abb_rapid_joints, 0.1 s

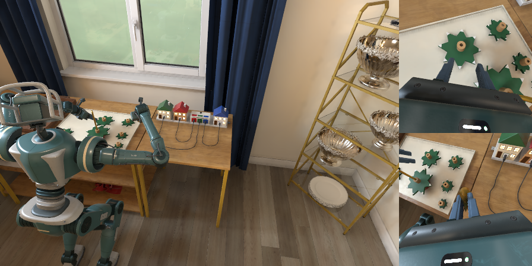R joints 47 77 -22 121 -90 76 -173, 456 -302 229, 57 34 -75, 52 -85 1, 12. L joints 110 37 -125 99 74 -28 40, 587 104 91, 55 -40 -73, -58 -81 0, 52. Torso joints 251. Base. Camera -747 -815 1147, 77 8 -63, 14 -99 4
T_ROB_R: MoveAbsJ [47.4,76.7,-22.2,120.7,-90.3,75.7,-172.6], vmax, fine, tool0;
T_ROB_R: g_MoveTo 11.9;
T_ROB_L: MoveAbsJ [109.6,36.7,-124.6,99.1,74.2,-27.8,40.3], vmax, fine, tool0;
T_ROB_L: g_MoveTo 51.6;
Set_torso [251.3];
Set_base [0.0,0.0,0.0];

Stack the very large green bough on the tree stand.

T_ROB_R: MoveAbsJ [47.5,76.7,-22.1,120.7,-90.2,75.6,-172.7], vmax, fine, tool0;
T_ROB_R: g_MoveTo 0.0;
T_ROB_L: MoveAbsJ [106.2,32.1,-124.5,89.3,83.2,-24.8,30.2], vmax, fine, tool0;
